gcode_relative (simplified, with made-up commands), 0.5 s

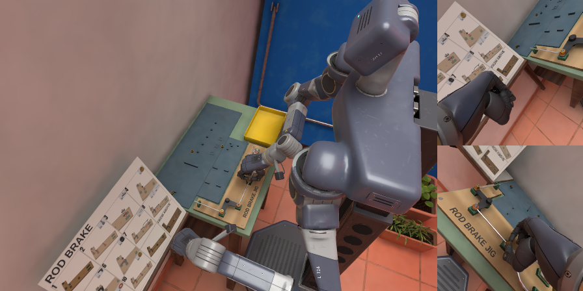R 288 -12 26, 4 0 -100, 96 29 4, 1, tips 19 34 106, 18 56 108, 7 45 69, -10 41 62, -22 41 56. L 362 338 66, -1 0 -100, -90 43 1, 0, tips 21 -44 80, 18 -47 124, 6 -44 74, -10 -40 66, -22 -39 60. Base. Camera 138 635 1005, 26 -59 -76, -92 -39 0

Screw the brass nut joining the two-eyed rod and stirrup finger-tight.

T1 G91 G1 X0.0 Y0.0 Z0.0 A0.0 B0.0 C0.0 S2.4
T1 M100 (thumb) -11.3 0.4 -0.3
T1 M100 (index) 9.3 -0.5 -0.6
